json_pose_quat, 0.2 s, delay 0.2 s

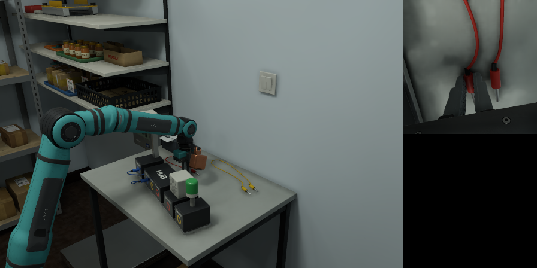R 819 -126 15, 0 -1 -100, 97 -23 0, 13. Base. Camera -305 -1092 816, 73 57 -38, 61 -79 -2
{"arm": {"position": [0.819, -0.126, 0.015], "rotation": [0.004, 0.785, 0.619, -0.005], "gripper": 0.013}, "base": [0.000, 0.000, 0.000]}

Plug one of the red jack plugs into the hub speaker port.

{"arm": {"position": [0.814, -0.140, 0.060], "rotation": [0.000, 0.765, 0.644, -0.002], "gripper": 0.000}}
